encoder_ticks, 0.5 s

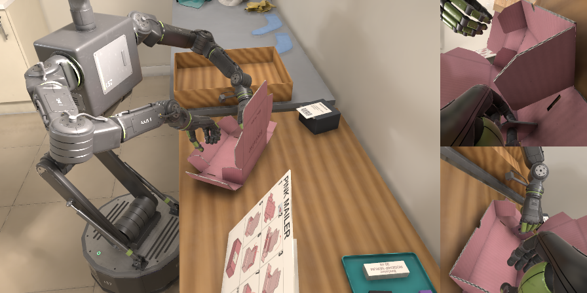R joints 93 40 -108 119 63 -34 8, 418 -23 899, 26 3 -96, 16 98 8, 27, tips 15 26 124, 21 67 125, 4 69 125, -12 70 121, -27 72 109. L joints 43 56 -62 97 99 -28 -83, 520 188 812, 57 -12 -81, -5 98 -18, 0, tips 15 -37 105, 19 -51 108, 6 -46 60, -10 -43 56, -22 -42 51. Torso joints 397. Base. Camera 855 -857 1639, -33 71 -62, 92 39 -3
3106,2504,817,3407,2770,1661,2134,27,15,26,124,21,67,125,4,69,125,-12,70,121,-27,72,109,2532,2687,1340,3147,3170,1727,1107,0,15,-37,105,19,-51,108,6,-46,60,-10,-43,56,-22,-42,51,397,0,0,2048

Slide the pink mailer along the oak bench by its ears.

3103,2565,807,3478,2707,1671,2105,30,15,24,125,21,69,126,4,70,126,-12,70,121,-27,72,109,2526,2677,1339,3126,3179,1724,1092,0,21,-57,91,24,-32,92,6,-45,63,-10,-43,56,-22,-42,50,397,0,0,2048
